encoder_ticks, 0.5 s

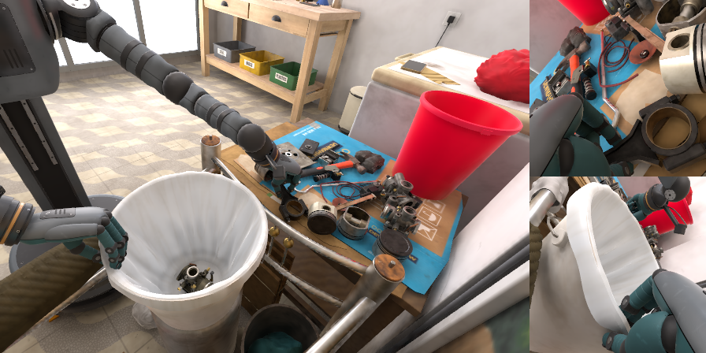R joints 102 24 -137 91 -121 -6 -165, 510 6 656, 38 15 -91, 11 97 21, 0, tips 16 37 125, 22 51 126, 4 50 125, -13 49 122, -28 50 109. L joints 54 30 -37 44 8 -75 76, 574 429 601, 1 5 -100, -34 -94 -5, 3, tips 15 -32 124, 16 -57 125, 7 -44 64, -10 -41 57, -22 -40 52. Torso joints 504. Camera 847 -25 1085, -47 61 -64, 72 68 12
3209,2321,492,3079,669,1982,175,0,16,37,125,22,51,126,4,50,125,-13,49,122,-28,50,109,2667,2393,1623,2546,2141,1190,2909,3,15,-32,124,16,-57,125,7,-44,64,-10,-41,57,-22,-40,52,504

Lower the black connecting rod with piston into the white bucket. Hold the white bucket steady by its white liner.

3206,2323,495,3079,669,1982,174,0,19,72,107,19,30,116,5,40,120,-12,47,122,-28,49,109,2663,2408,1630,2587,2146,1161,2904,0,19,-63,110,22,-27,109,7,-45,62,-10,-43,56,-22,-41,51,504
